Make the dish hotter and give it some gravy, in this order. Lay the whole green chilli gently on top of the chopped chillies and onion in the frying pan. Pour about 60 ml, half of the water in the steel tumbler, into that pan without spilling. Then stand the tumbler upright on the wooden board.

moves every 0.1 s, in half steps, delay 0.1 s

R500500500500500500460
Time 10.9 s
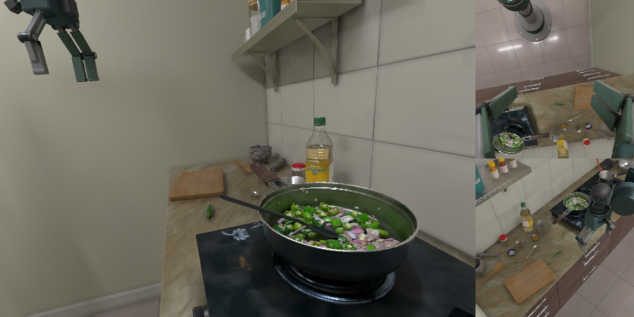C515 R392480407500600500495500600164e265361318

R506506500500500500460
R515516502500498500460
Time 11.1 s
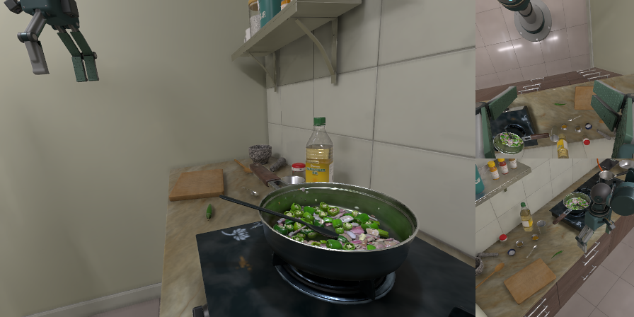C515 R392480407500600500495500600164e265361318

R532530506500490500500
R545540509500482500460
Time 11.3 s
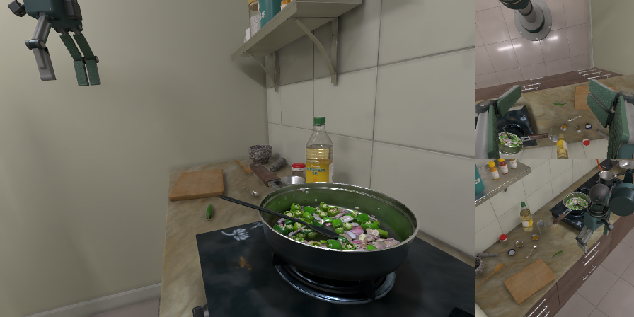C515 R394482407500600500493500600140e267361319

R555550511500474500460
R556552509500468500460
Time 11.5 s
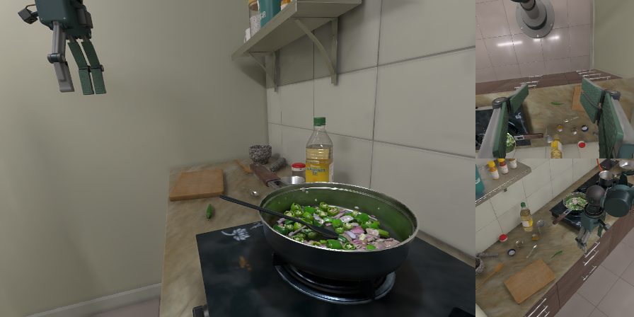C515 R400488408500600500485500599116e272361323

R559554510499466498460
R559554510500464497470
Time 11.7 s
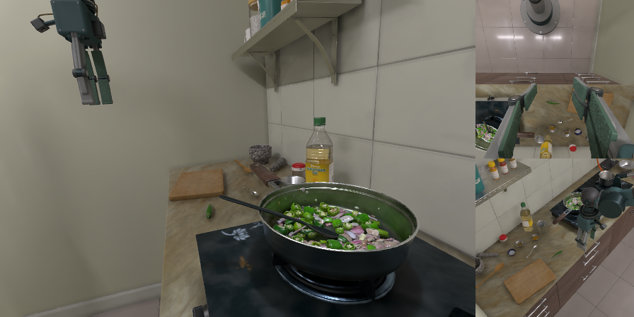C515 R406494409499600500472500596075e279362327

R560554511502464499500
R559552510502466499500
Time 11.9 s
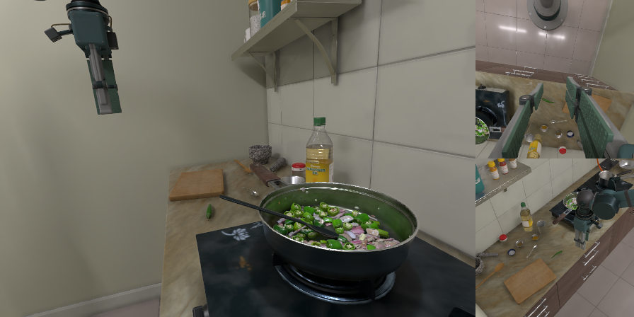C515 R413500410499600500459500591056e286363331

R559552512500466497500
R557554511500466497500
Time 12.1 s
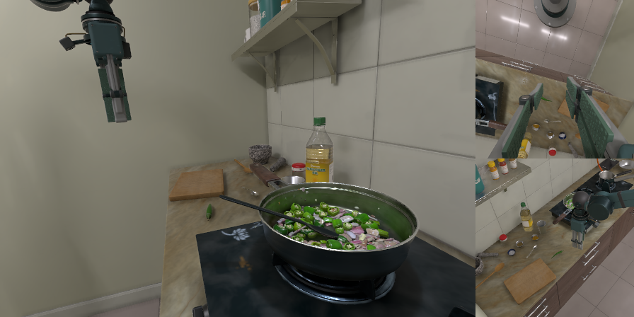C515 R420506411499600500447499585056e294365335

R559554510499464498500
R558554508499464498500
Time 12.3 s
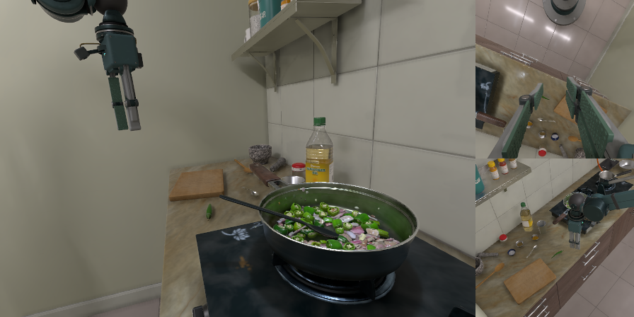C515 R426512413499600500436499577056e301368339

R559554510500466497500
R560554511500466497500
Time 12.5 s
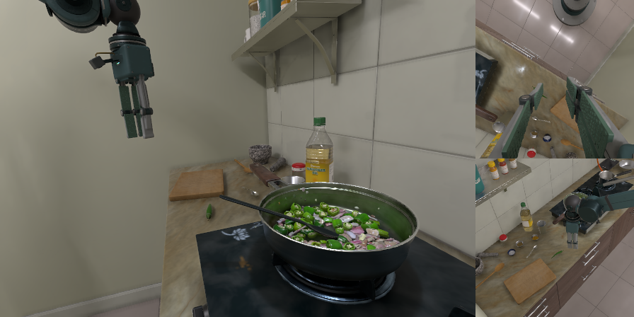C515 R433518413499600500426499567056e308371343

R559552512500464497500
R557554511502464499500
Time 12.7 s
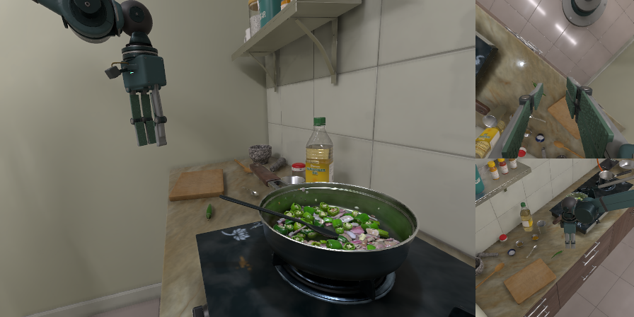C515 R440524415499600500417500556056e316374346

R558554508502466499500
R559554510500466497500
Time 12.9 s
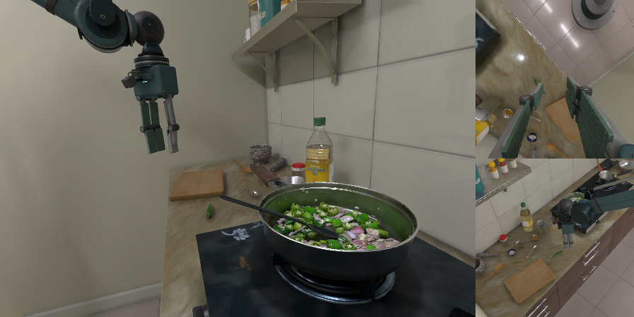C515 R446531416499600500410499544056e323378349

R557552511500466497500
R559554512500466497500
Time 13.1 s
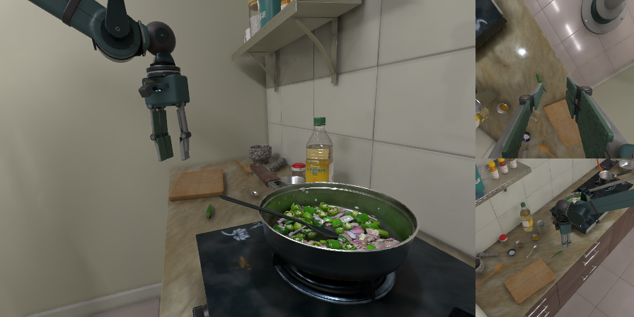C515 R452537417499600500405499531056e330382352

R557554511500466497500
R553552509502466499500
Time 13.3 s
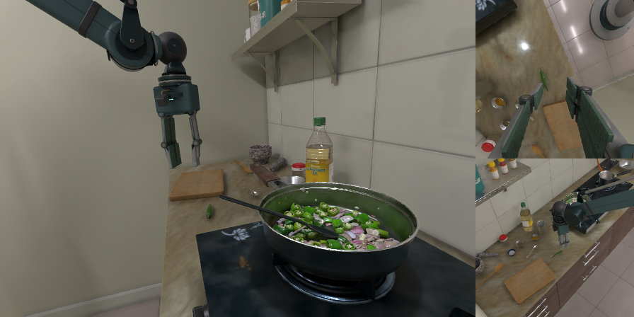C515 R461544419500600500401500515056e340389356

R549554507502472499500
R542560506500480497500
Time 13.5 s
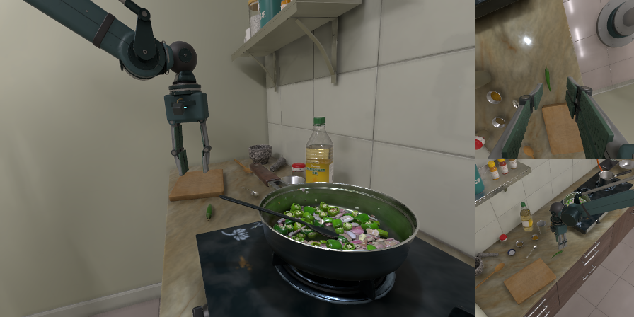C515 R465549419499600500400499505056e343392357

R529560506499488498500
R517554504
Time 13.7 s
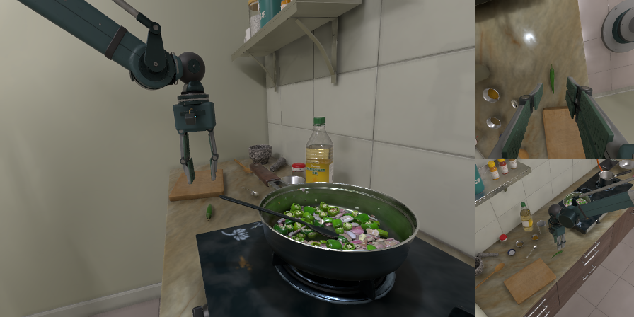C515 R469556420499600500400499499056e348396359

R507544502
R502530499
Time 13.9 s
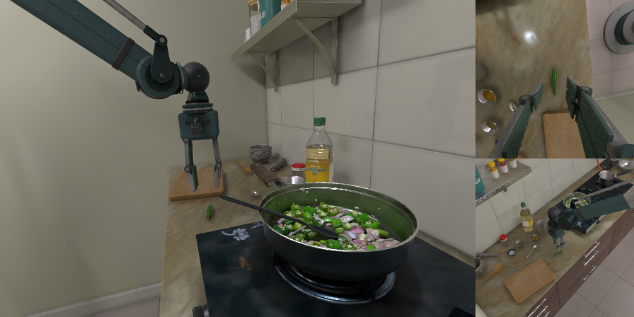C515 R471562420499600500400499498056e352400361

R500516500
R500506500
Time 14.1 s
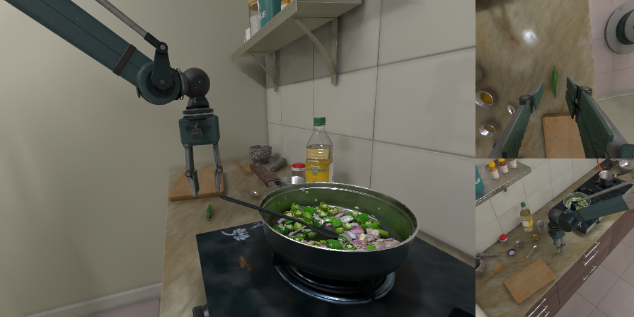C515 R471564420500600500400500498056e354402362

hold
hold
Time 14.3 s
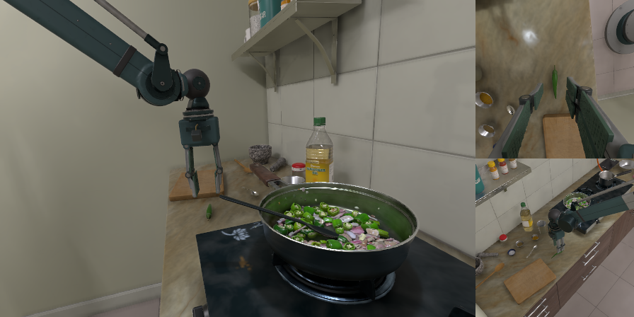C515 R471565420500600500400500498056e354402362

R500512500500498500500
R500526500
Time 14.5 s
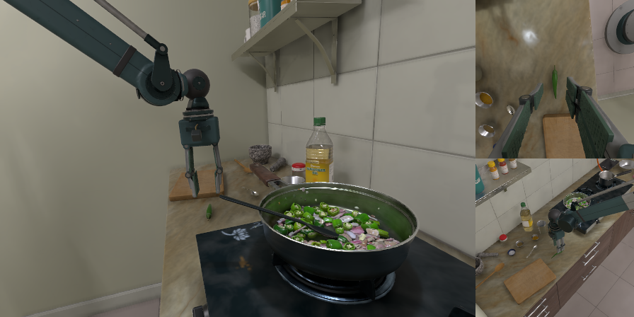C515 R471565420500600500400500498056e354402362

R500544500500498500500
R499556498500498500500
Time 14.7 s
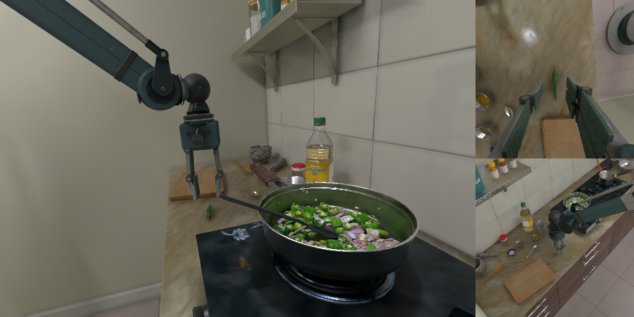C515 R471569420500600500400500497056e355403362

R500558500
R500550500
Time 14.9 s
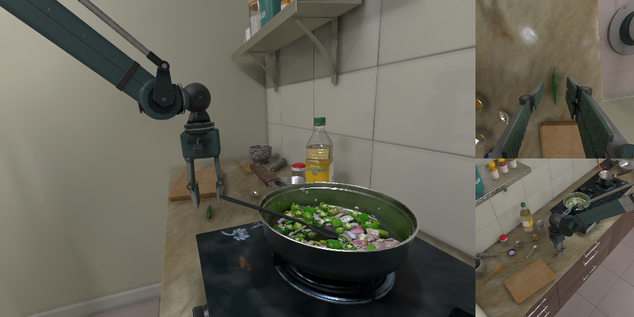C515 R471576420500600500400500496056e358406364

R500538500
R499526498
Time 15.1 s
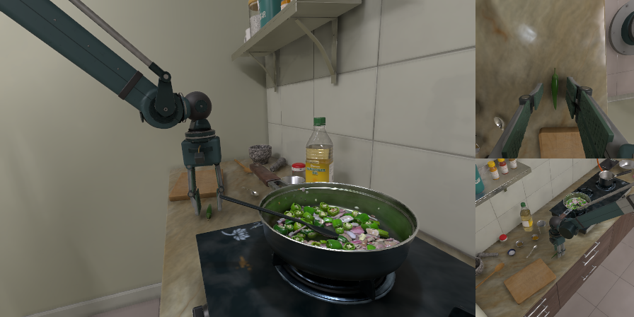C515 R471581420500600500400500496056e360409365

R500512500
hold
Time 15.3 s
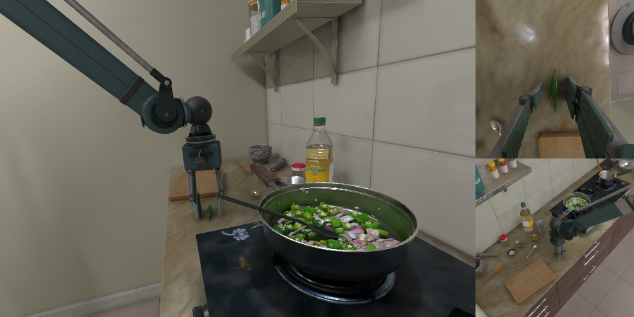C515 R471583420500600500400500496056e361411366

R500500500500498500460
R500500500500498500460
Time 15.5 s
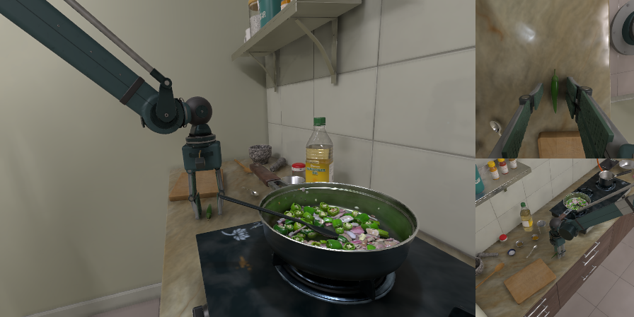C515 R471583420500600500400500496056e362411366

R500500500500500500460
hold
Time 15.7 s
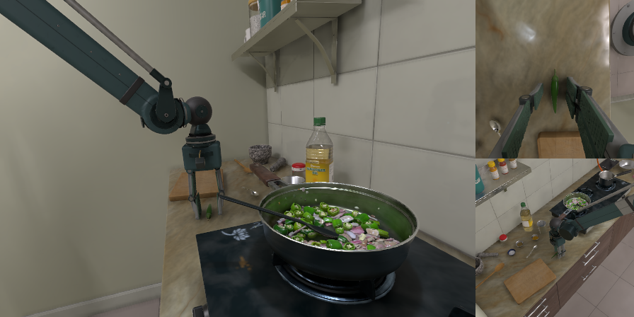C515 R471583420500600500400500495053e362411366

R500502500500500500469
hold
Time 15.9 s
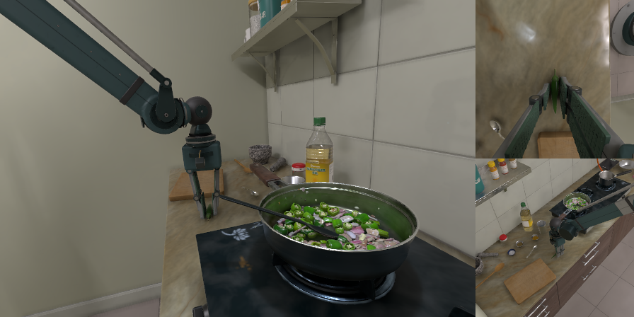C515 R471583420500600500400500495017e362411366

R500498500
R500490500
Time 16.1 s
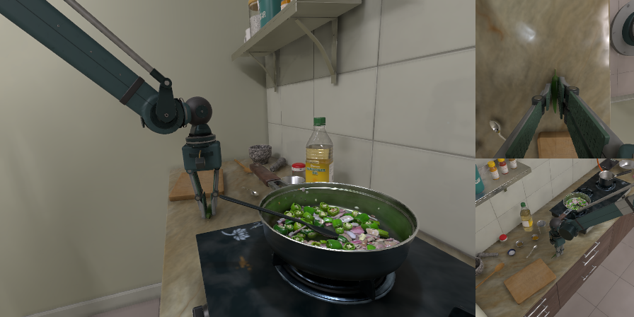C515 R471583420500600500400500495016e362411366

R500478500
R500460500
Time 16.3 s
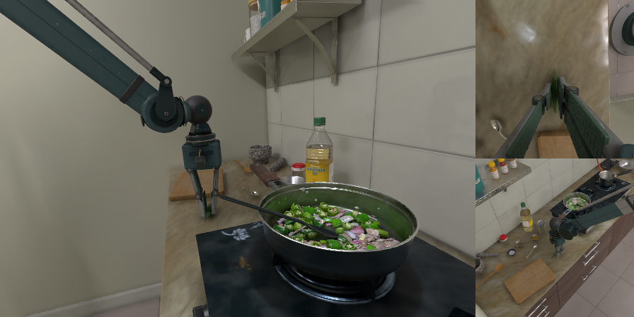C515 R471582420500600500400500495016e361411365

R500446500
R500442500
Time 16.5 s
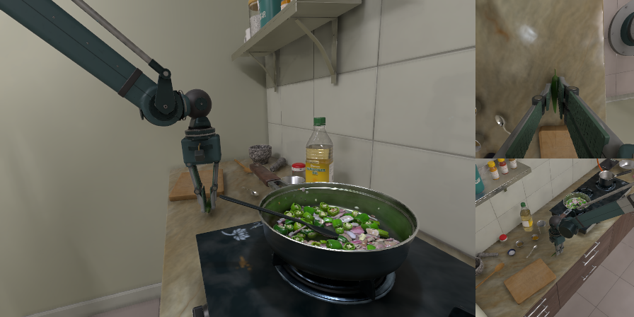C515 R471577420500600500400500495016e359408365

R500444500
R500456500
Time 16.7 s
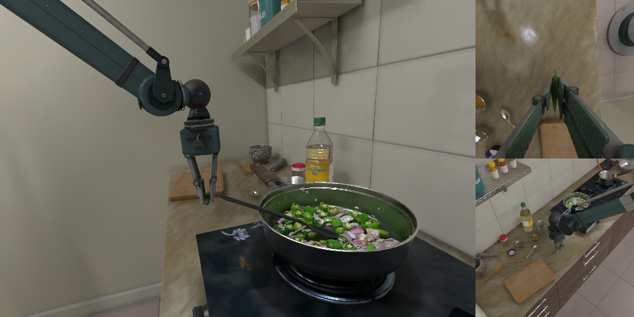C515 R471570420500600500400500495016e357405363

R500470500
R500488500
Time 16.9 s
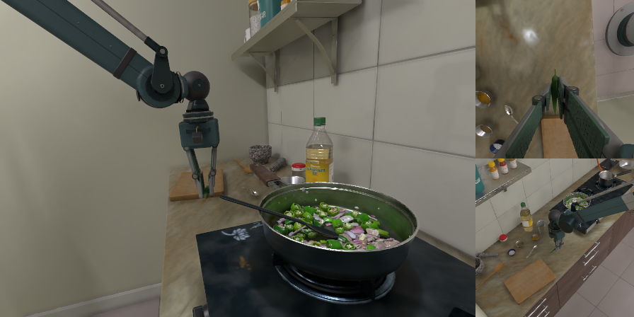C515 R471565420500600500400500495016e355403362

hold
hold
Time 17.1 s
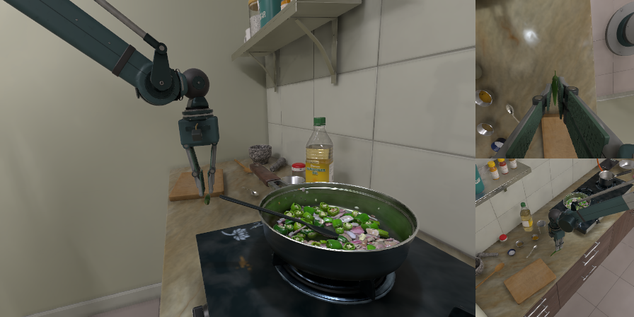C515 R470565420500600500400500495015e354402362

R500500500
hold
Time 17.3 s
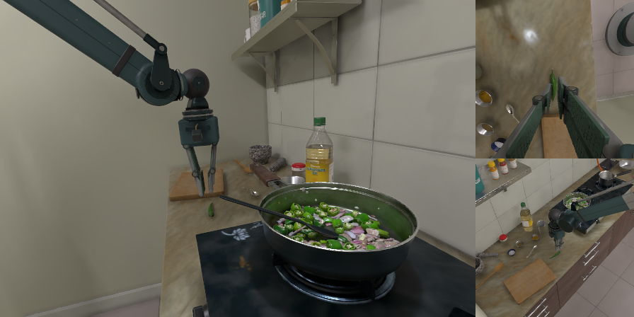C515 R471565420500600500400500495015e354402362

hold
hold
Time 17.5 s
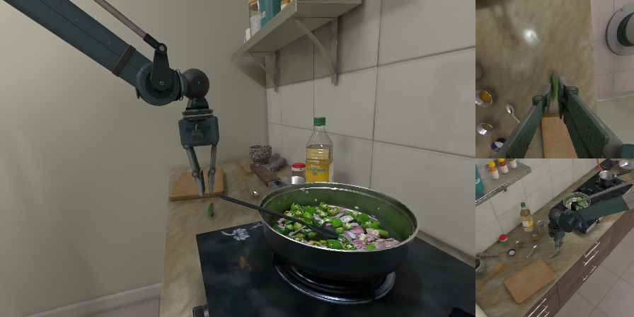C515 R471565420500600500400500495015e354402362

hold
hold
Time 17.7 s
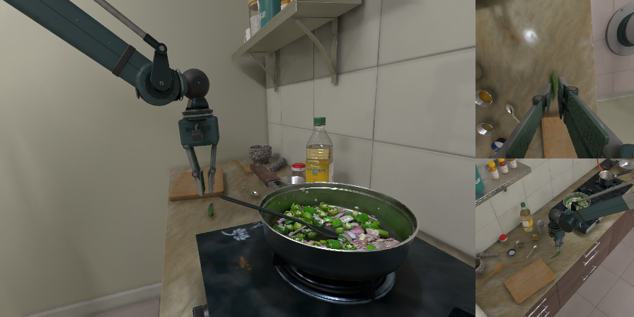C515 R471565420500600500400500495015e354402362

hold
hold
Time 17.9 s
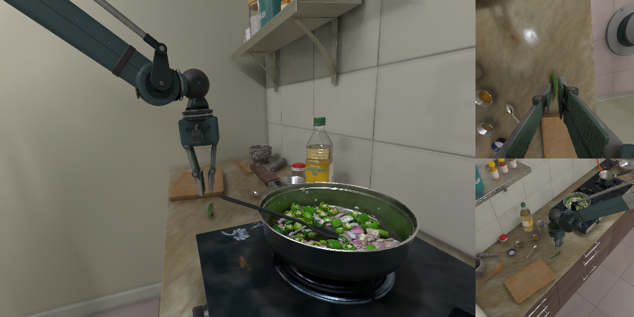C515 R471565420500600500400500495015e354402362

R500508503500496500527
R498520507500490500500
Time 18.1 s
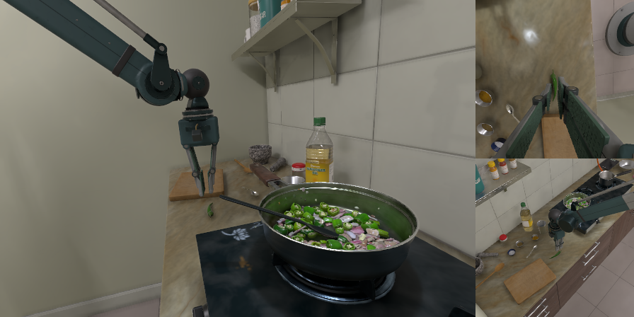C515 R471565420500600500400500495015e354402362

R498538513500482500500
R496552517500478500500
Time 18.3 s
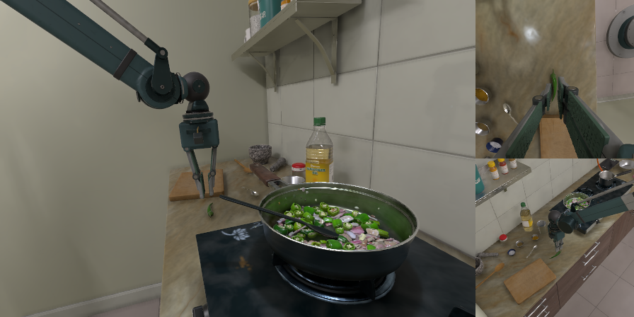C515 R470568421500600500401500490015e355403362

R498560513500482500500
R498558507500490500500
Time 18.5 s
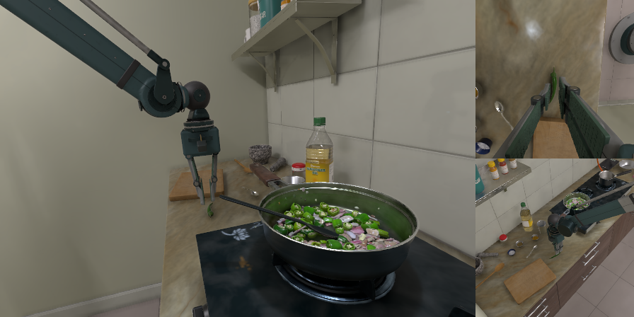C515 R470574423500600500402500482029e357406365

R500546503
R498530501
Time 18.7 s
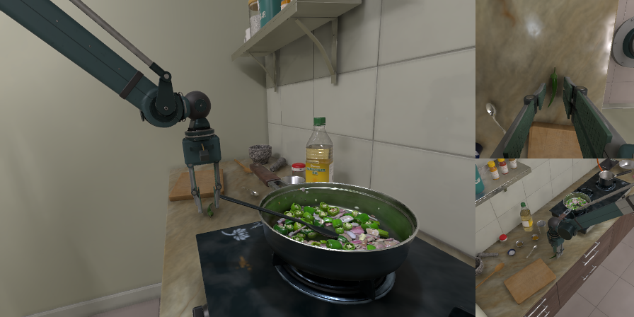C515 R470581423500600500402500479042e359409366

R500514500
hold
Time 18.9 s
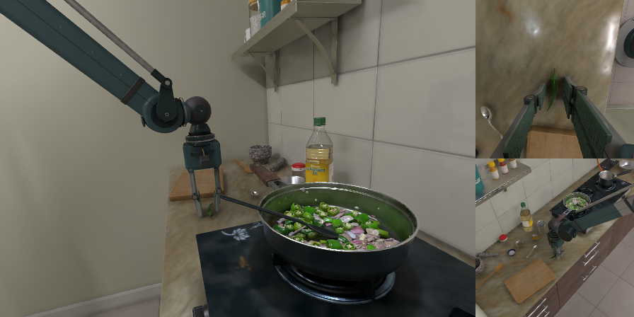C515 R470583423500600500402500479042e361411367

hold
R500502500500500500490
R500502500500500500490
R500502500500500500490
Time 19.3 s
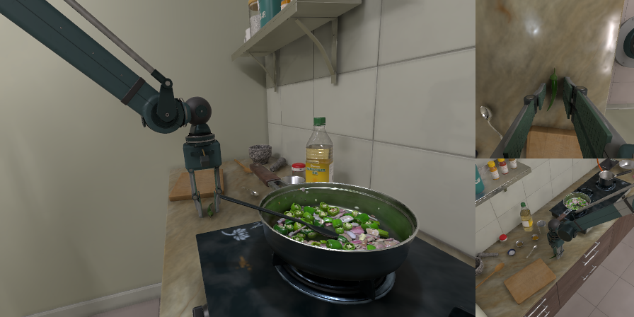C515 R470583423500600500402500479042e361411367

hold
R500502500500500500479
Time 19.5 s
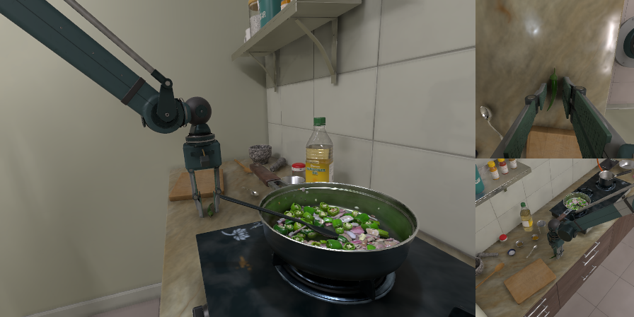C515 R470583423500600500402500479031e361411367

hold
R500500500
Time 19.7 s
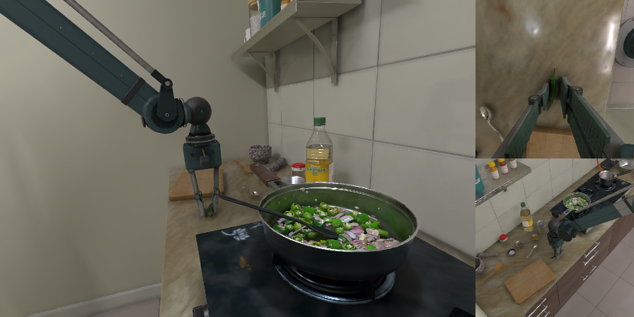C515 R470583423500600500402500479020e361411367

hold
R500494500
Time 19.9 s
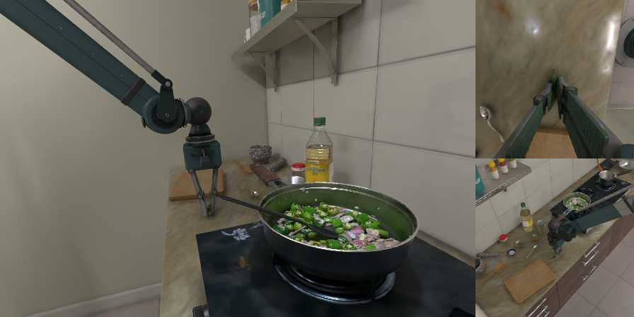C515 R470584423500600500402500479012e361411367

R500484500
R500468500
